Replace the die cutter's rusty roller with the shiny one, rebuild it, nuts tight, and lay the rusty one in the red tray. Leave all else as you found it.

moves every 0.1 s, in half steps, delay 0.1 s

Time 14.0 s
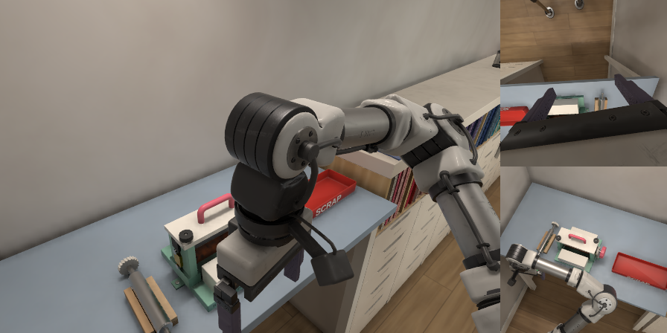C530 R505587312500600501436501423110e573554366

hold
R500496500
R500484500e500484500
R500470500e500468500
R500456500e500458500
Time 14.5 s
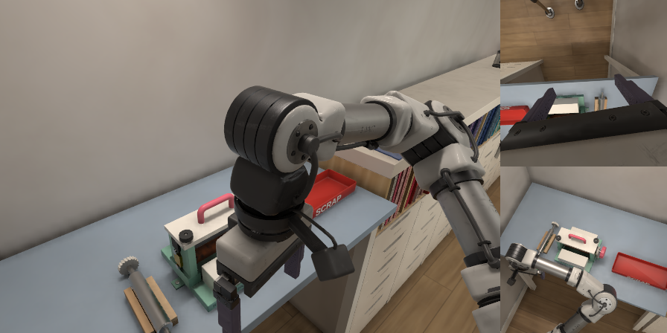C530 R505585312500600501436501423110e573553366

R500448500e499454499
R500448500e499452499
R500452500e500454500
R500458500e500456500
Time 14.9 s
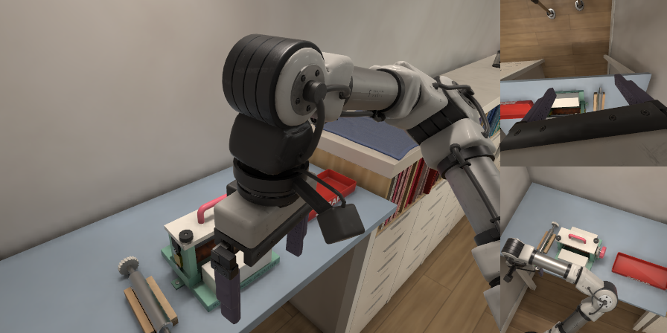C530 R505574312500600501436501423110e572544365

R500458500e500456500
R500454500e500456500
R500456500e500458500
R500460500e500458500
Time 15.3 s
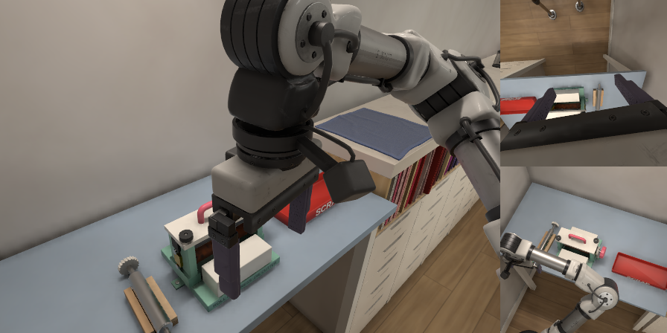C530 R505565312500600501436501423110e572534365

R500466500e501460501
R500474500e500466503
Re501482501
hold
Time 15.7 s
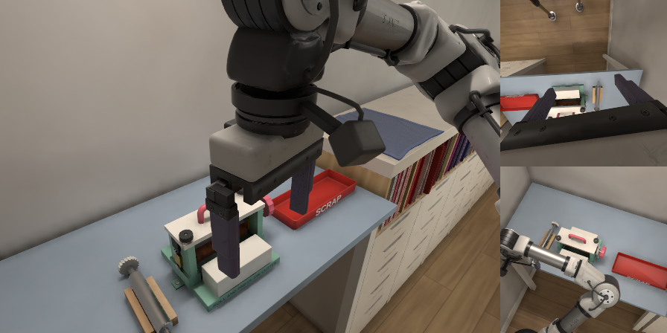C530 R505558312500600501436501423110e573526366

hold
hold
hold
B504500498
B515500492
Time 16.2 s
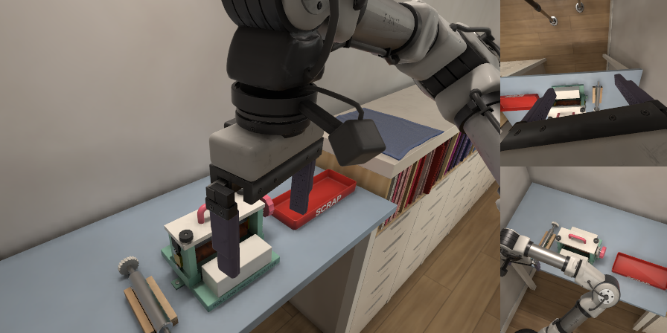C530 R505558312500600501436501423110e573525366

B530500484
B544500477
B553500472
B558500469
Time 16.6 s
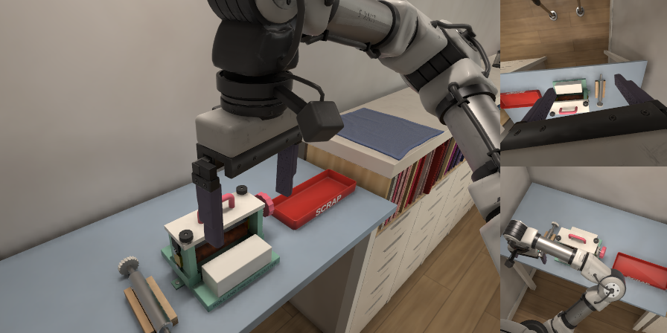C530 R499558324500600501433501426110e569525375

B557499469
B550499473
B539500479
B525500486
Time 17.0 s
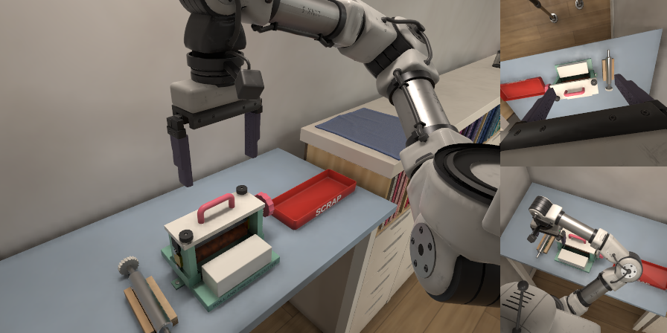C530 R488559352501600500426501432110e563525395

hold
hold
hold
hold
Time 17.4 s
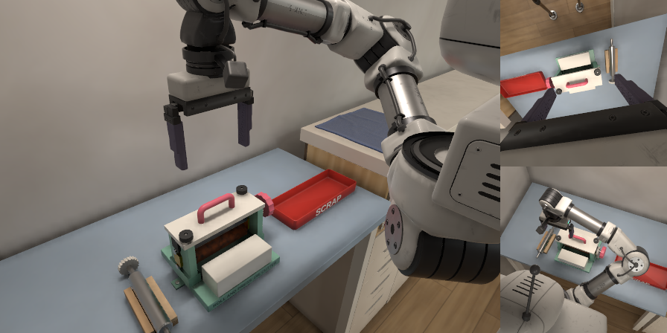C530 R486558359501600500425501434110e562525401

hold
hold
hold
R500492500500506500460
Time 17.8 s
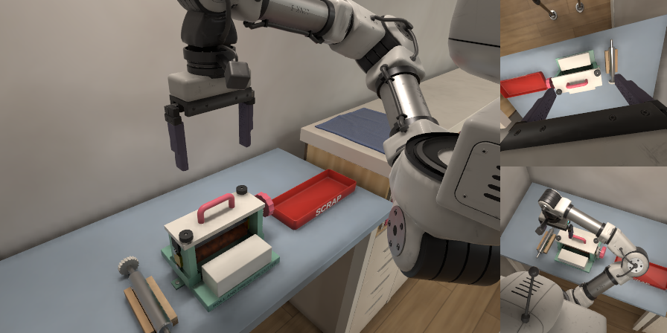C530 R487558359501600501425501434110e562525401

R497488500500518500460
R494498501500542500460
R490514502500566500460e502490494
R489526504500584500460e495506503
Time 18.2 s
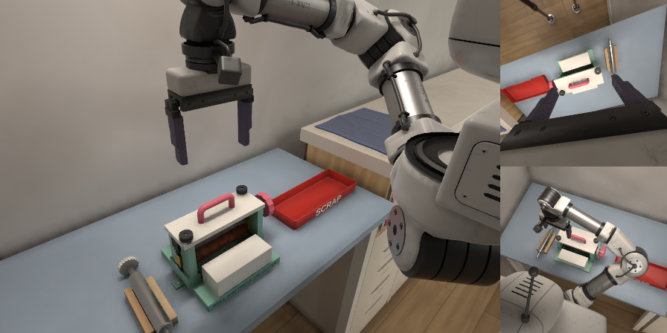C530 R486557359501600501416501446093e563522399

R486530504500596500463e486520511
R486530501500602500500e487518510
R486530501500604500500e489512507
R487530503500604500500e488516508
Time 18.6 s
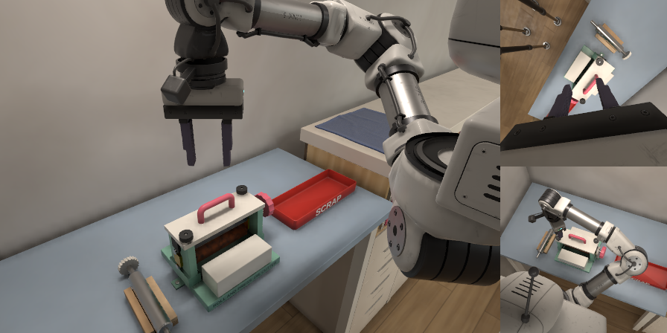C530 R483563359501600501401501511042e561525401

R487532503500604500500e492510507
R486532501500604500500e492508504
R486530501500604500500e489514507
R487530503500604500500e491512505
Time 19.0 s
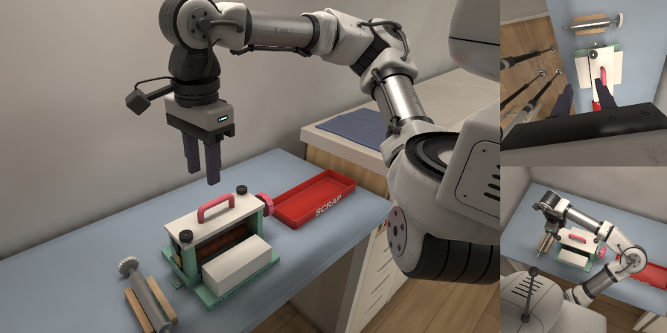C530 R480570360501600500436500577042e559527402

R487530503500602500500e491512505
R487530503502602501500e485522509
R486530501500604500500e487518507
R485532503500604500500e489514507
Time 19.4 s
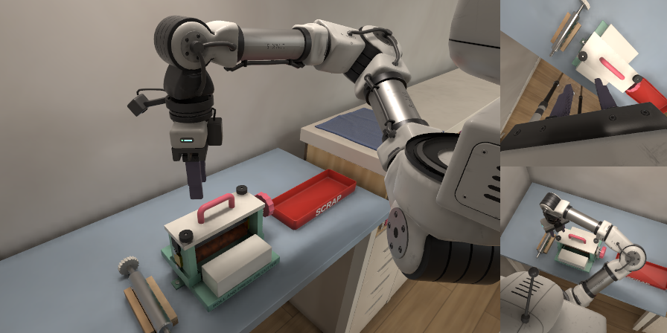C530 R478576361501600500506500600042e556530403

R486530501500604500500e490506502
R487530503500604500500e489512504
R487530503500604500500e490508502
R485530503500604500500e488514506
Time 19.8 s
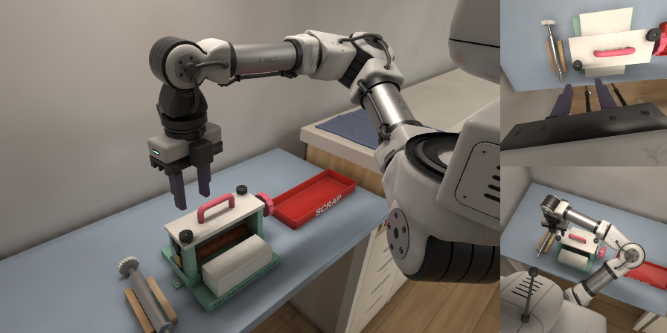C530 R475583361500600500574500567042e553533404

R487530503500602500500e490502500
R487530503500602500500e489514504
R487530503500600500500e489512504
R487534503498586499500
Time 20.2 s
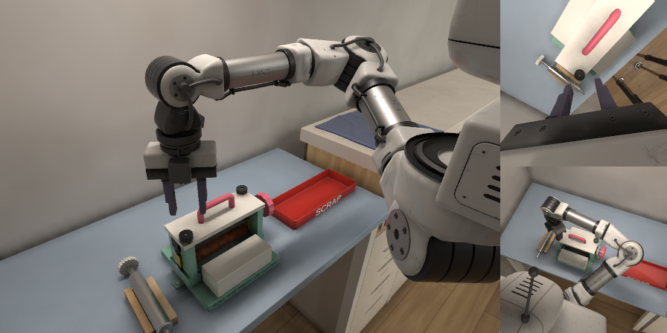C530 R472589362500600500600500498042e551535405

R492536501500568500500
R496540499500542500500
R498542499500518500500
R499532502
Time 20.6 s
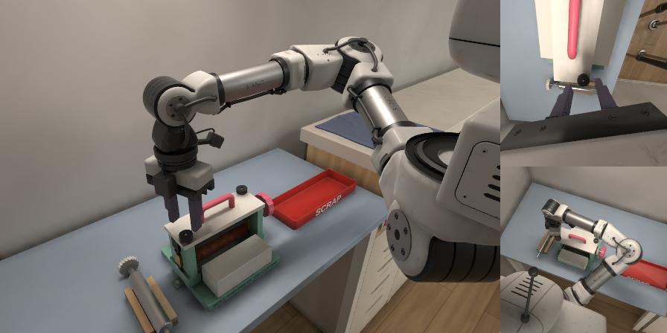C530 R470597362500600500587500450042e549534405

R500514500500502500500
hold
R500500500
hold
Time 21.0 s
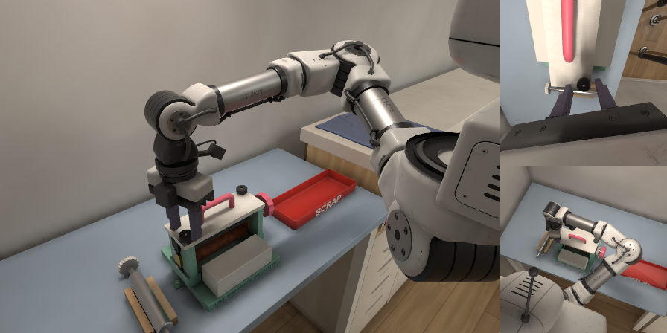C530 R470601362500600500585500447042e549536405

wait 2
R500508500500502500500
R498516499500506500500
R498516499500508500500
R498512499500506500500
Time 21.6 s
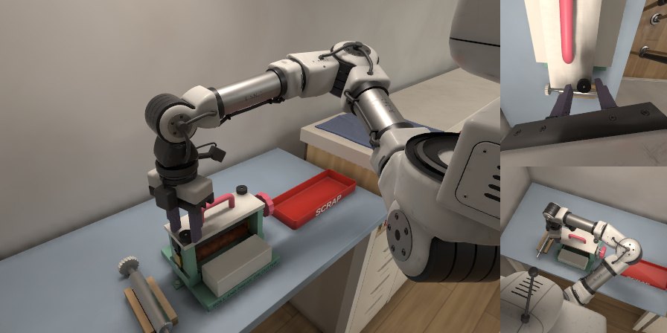C530 R469603362500600500584500446042e548536405

R500508500
hold
hold
R500500500500500500460
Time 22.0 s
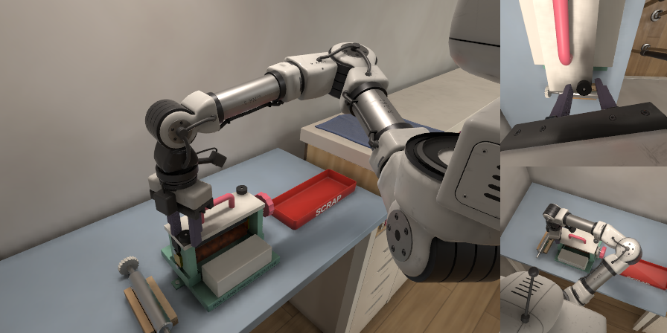C530 R469605362500600500583500444042e548537405

R500500500500500500460
R500500500500500500460
R500500500500500500461
hold
hold
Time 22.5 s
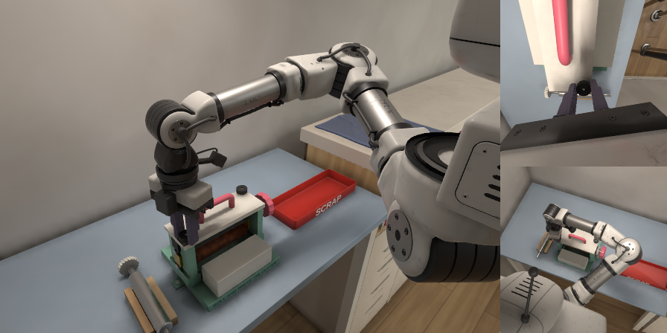C530 R469605362500600500583500444025e548537405

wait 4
R498498499499454502500
R498498499500406503500e500534510
R499500502502384501500
R499500502502382501500
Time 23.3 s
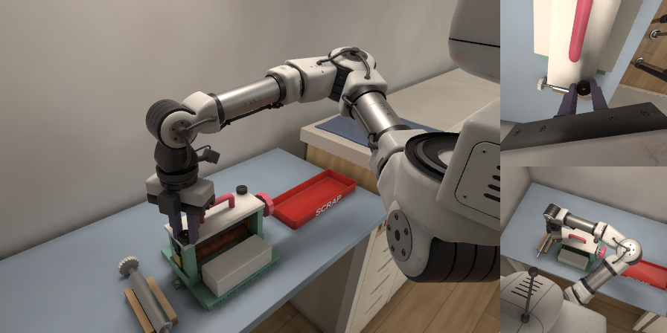C530 R469605362500600500596500473024e548540406

R499500502500382503500
R500500500500382503500e501534508
R500498500500382503500
R500498500500382503500
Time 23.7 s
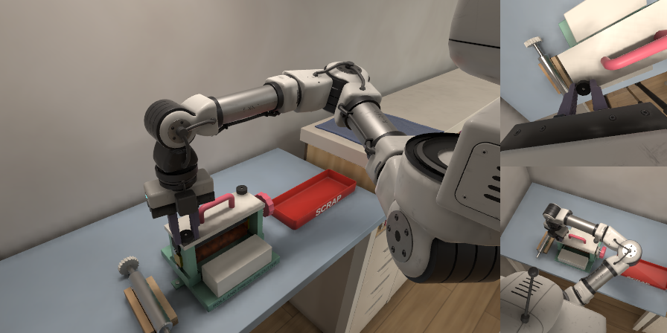C530 R469605362501600500583499556024e547547408

R500498500500382503500
R500500500499382504500e499534504
R500498500499382504500
R500498500499384502500
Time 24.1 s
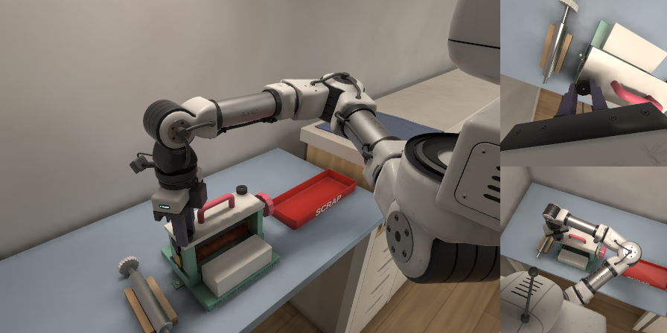C530 R469605362501600501511499599024e546553409

R500498500499384502500
R500498500499382502500
R499498502499382502500e494528501
R499498502499382502500
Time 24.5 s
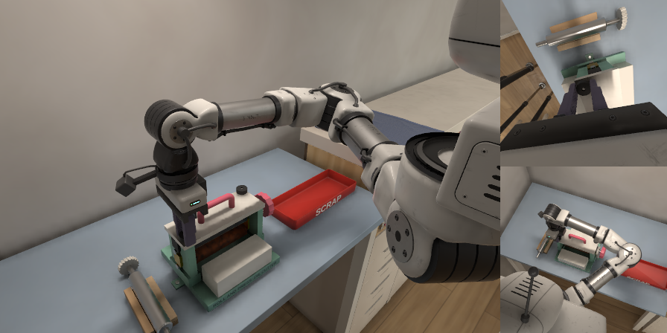C530 R469605362500600500432500573024e545557409

R499498502499382502500
R499498502500382503500e506486499
R499498502500384503500
R499498502500384503500
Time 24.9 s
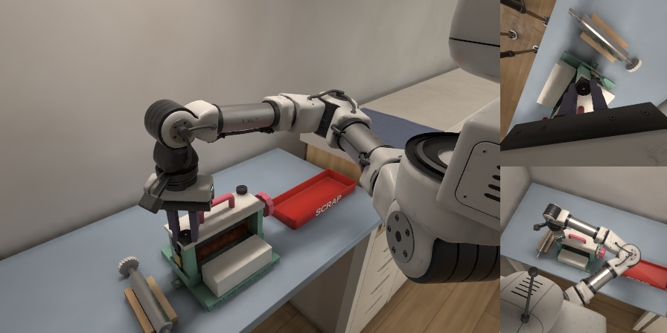C530 R469605362500600500400500495024e545560409

R499498502500382503500
R499498502500382503500e500506500
R499498502500382503500e506480499
R499498502500382503500
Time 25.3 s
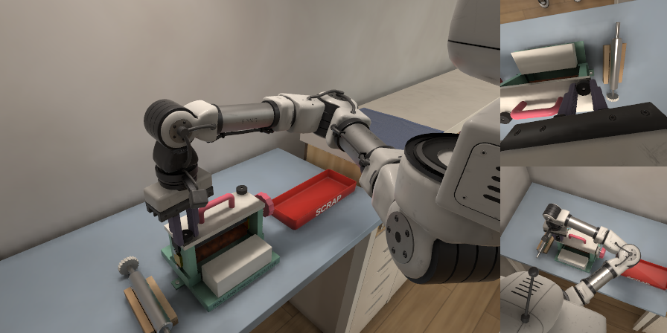C530 R470605362501600500438501421024e544561409

R497498500500382503500
R497498500500390503510
R497498500499430502500
R497500500499474502500
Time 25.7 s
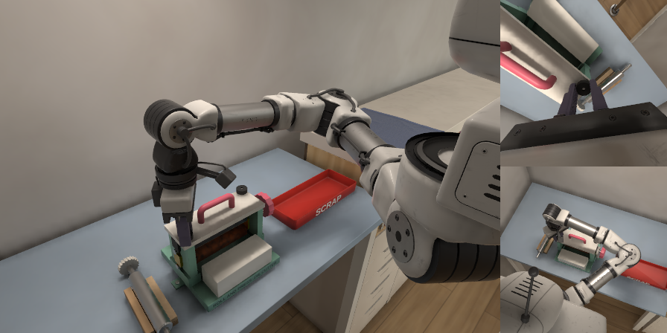C530 R470605362501600501518500402024e544561409

hold
R500500500
hold
hold
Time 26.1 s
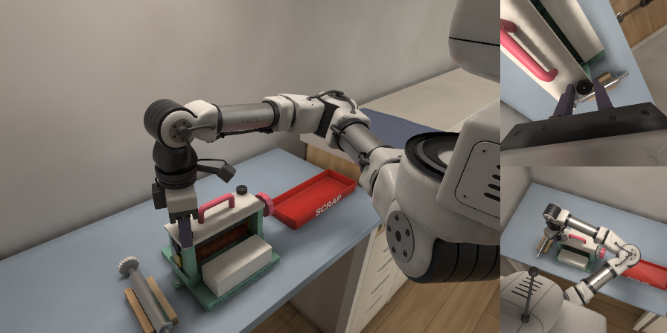C530 R469605362500600500529500404034e544561409

hold
hold
R500500500500548500500
R500500500500598500500
R500500500500618500500
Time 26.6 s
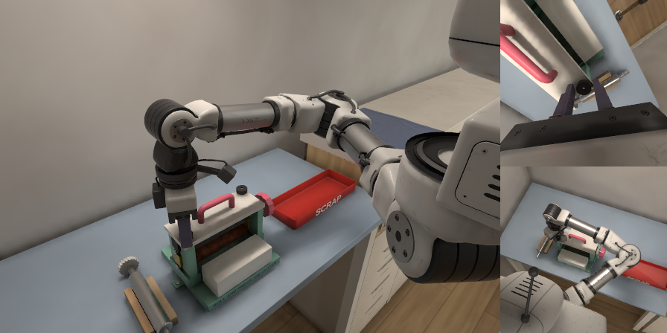C530 R469605362500600500517500401034e545561409

R500500500498618499500
R500500500498618499500
R500500500498618499500
R500500500500618500500
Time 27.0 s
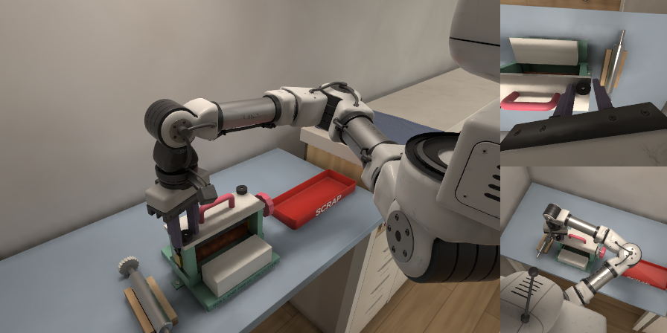C530 R469605362500600500436500423034e546556409

R502500501500620500500
R502500501498620499500
R500500500498618499500
R498498499500618500500
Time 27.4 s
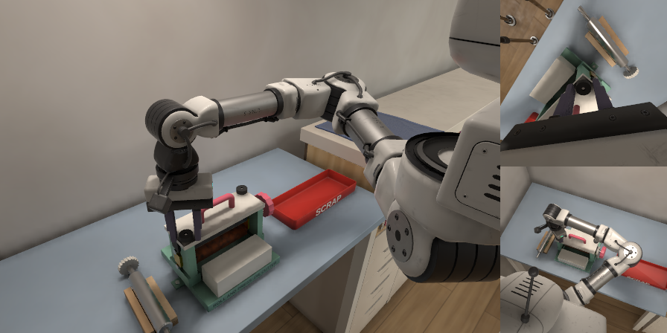C530 R469605362500600500400500500034e547550409

R500500500500618500500
R500500500498618499500
R500500500498618499500
R500500500500620500500
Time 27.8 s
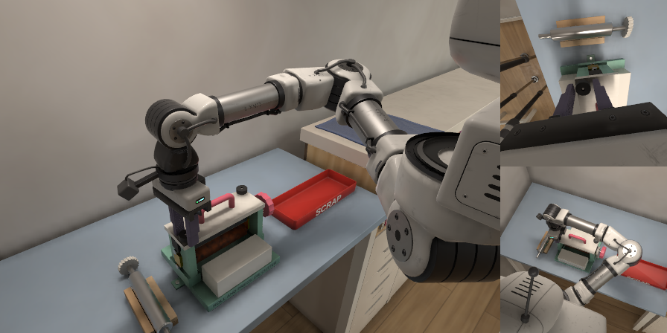C530 R469605362500600500436500577034e547544407

R500500500500620500500
R500498500498618499500
R502500501498618499500e503498500
R500500500500618500500e500508503
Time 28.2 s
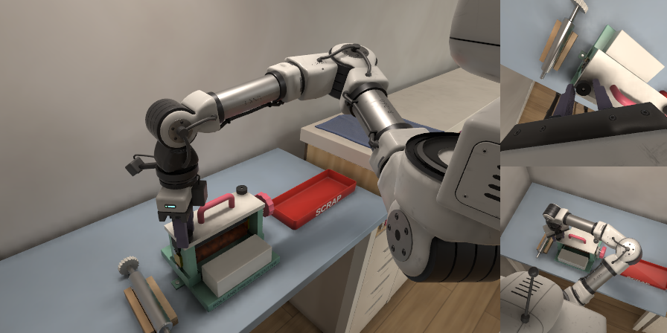C530 R469605362500600500517500598034e548536405

R500500500500618500500e498498499
R500500500500620497500e497502500
R500500500498620499500
R500500500498618499500e500502500
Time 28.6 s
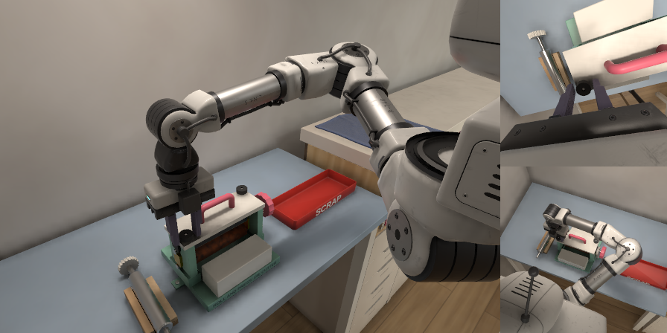C530 R469605362500600500587500550034e548537405

R500500500500610500466e500506503
R500500500500570500500
R500500500500526500500
hold
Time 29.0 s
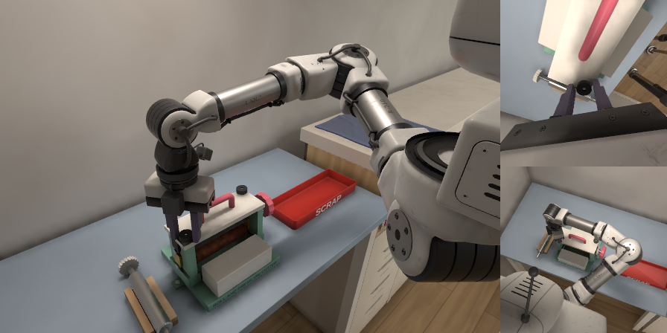C530 R469605362500600500598500479027e548537405

R500500500500492500500
R500500500500452500500
R500500500500408500500
R500500500500386500500e494540511
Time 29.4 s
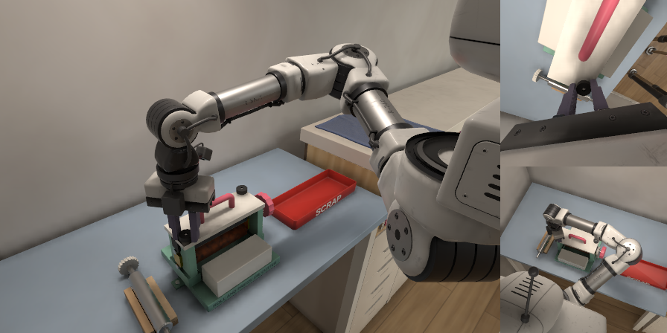C530 R469605362500600500600500491026e548538406

R500500500502382501500
R500500500502380501500
R500500500502380501500
R500500500502382501500
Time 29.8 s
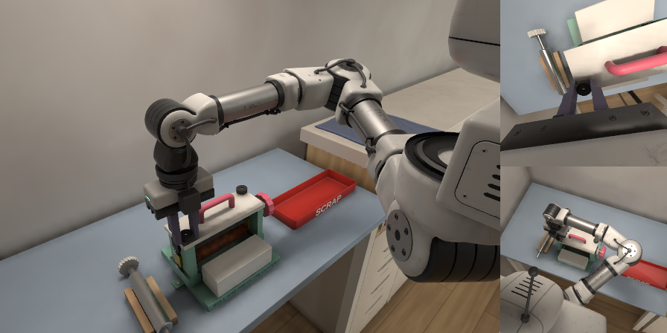C530 R469605362500600500572500569026e547545408

R500500500500382503500e496534505
R500500500499382502500
R500500500500380500500
R500500500502380501500
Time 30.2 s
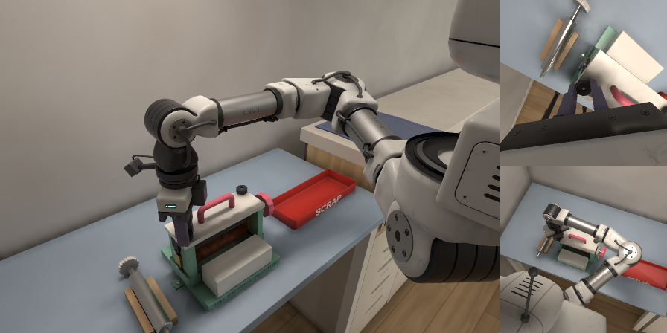C530 R469605362500600500493500600026e546552409

R500500500500382503500
R502500501500382503500e500530503
R500500503502382501500
R499500502502380501500
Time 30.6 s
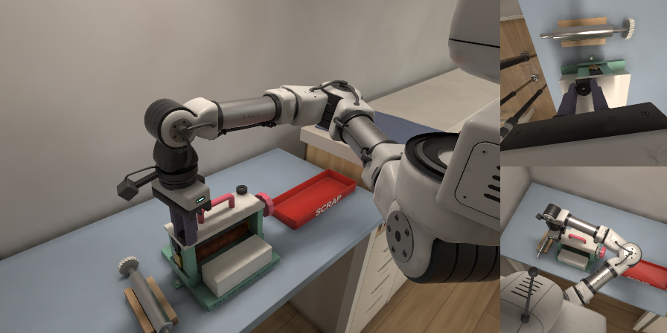C530 R469605362500600500419500559026e545557409

R499500502502380501500
R499500502500382503500e500506500
R499500502500382503500e507486501
R499500502500382503500
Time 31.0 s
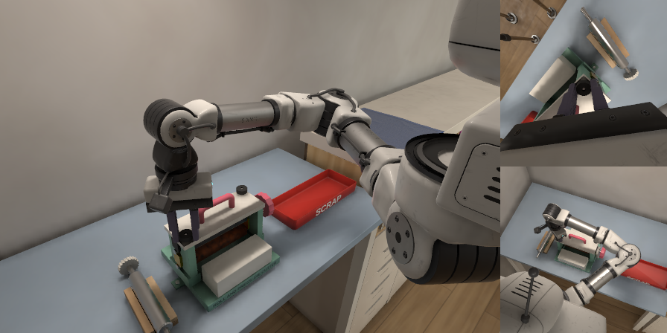C530 R470605362501600500403501476026e544560409

R499500502500382503500
R499500502500380503500
R497500500500380503500e503492500
R497500500499382502500e507482501
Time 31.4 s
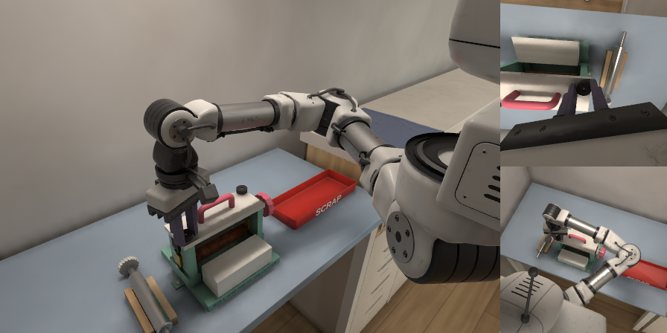C530 R470604362501600501456501410026e544561409

R497500500499390502510
R497500500499430502508
R497500500499472502500
hold
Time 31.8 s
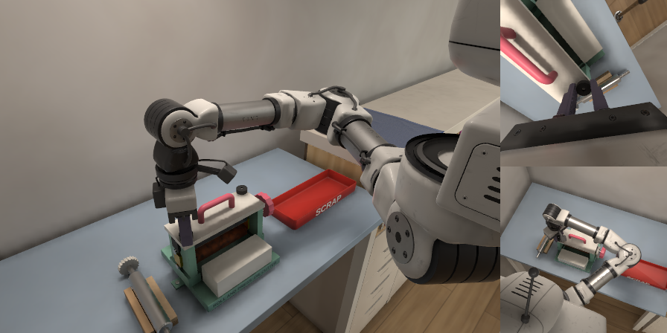C530 R470604362501600501527500404026e545559409

hold
hold
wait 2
R500500500500548500500
R500500500500598500500
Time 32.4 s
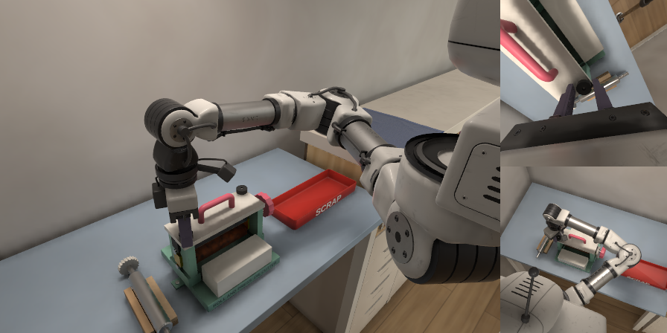C530 R469604362500600500529500404034e545560409

R500500500498618499500
R500500500498618499500
R502500501500618500500
R500500500500618500500
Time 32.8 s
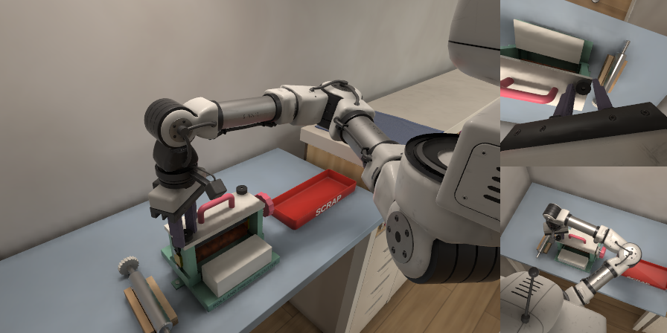C530 R469604362500600500454500411034e546555409

R500500500498620499500
R500500500498620499500
R500500500500618500500
R500500500500618500500
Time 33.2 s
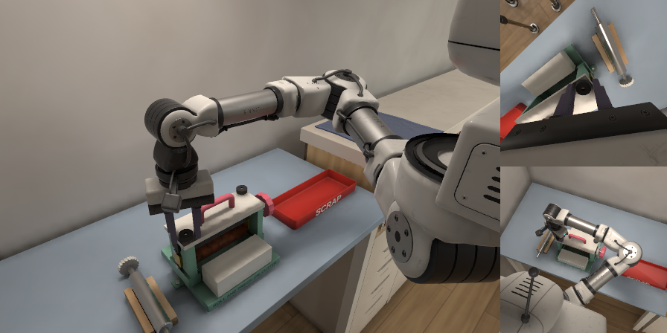C530 R469605362500600500402500479034e547549408

R500500500498618499500
R500500500498618499500
R500500500500620500500
R502500501500620500500
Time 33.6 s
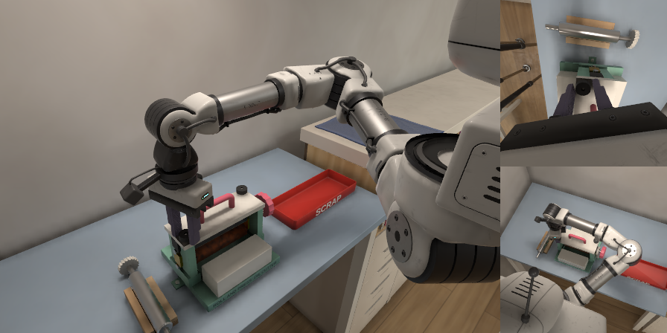C530 R469605362500600500421500561034e547542407

R500498500498618499500e503470493
R500498500498618499500e500492497
R500500500500618500500e499506502
R500502500500618500500
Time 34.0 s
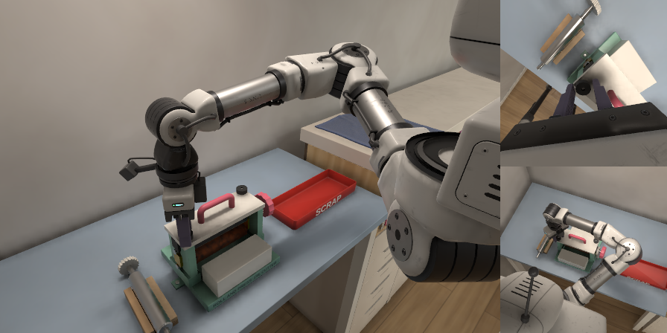C530 R469604362500600500496500600034e548537405

R500500500498620499500e500500500
R500500500498620499500e500500500
R500500500498618499500e500500500
R500500500501618498500e499502502
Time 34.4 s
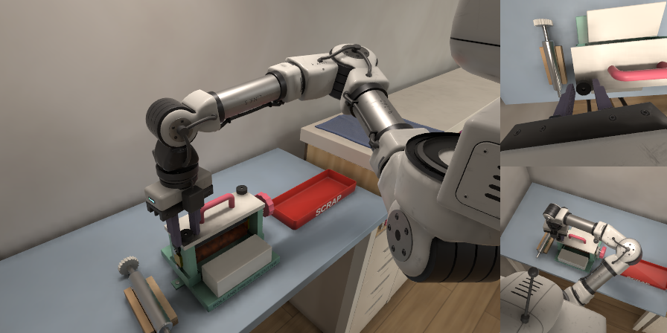C530 R469604362500600499574501567034e548537405

R500500500501618498500e498498499
R500500500498610499466e499510502
R500500500498570499500
R500500500500528500500e502508504
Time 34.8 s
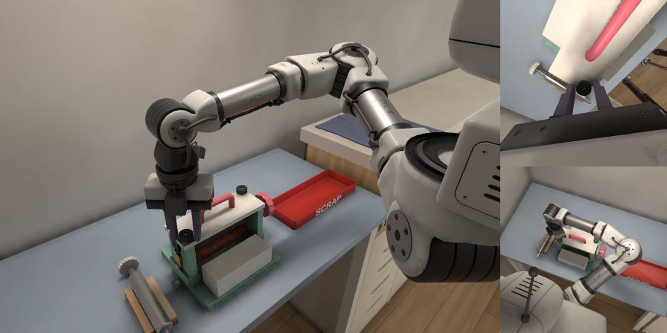C530 R469604362500600500599500489034e548537405

hold
hold
hold
R500500500500492500500
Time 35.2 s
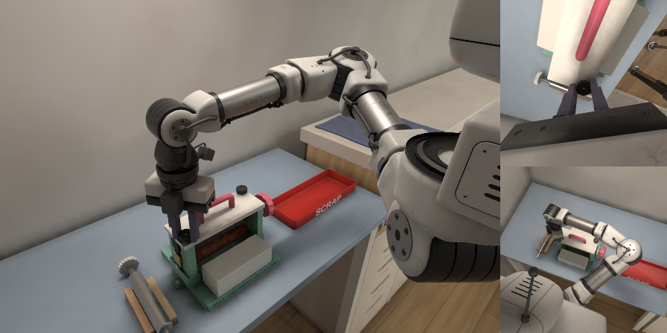C530 R469604362500600500597500477026e548538406

R500500500500450500500
R500500500500406500500
R500500500502386501500
R500500500502382501500e495538509
